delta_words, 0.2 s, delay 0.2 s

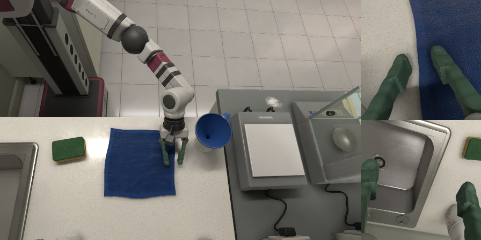R -445 541 169, 0 100 0, 100 0 5, 100. L 77 776 179, 6 70 -71, -100 0 -9, 28. Camera 796, 12 92 38, 99 -13 0

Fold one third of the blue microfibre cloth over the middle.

R right 1 near 1 L right 1 down 3 tipaway 0 close 28
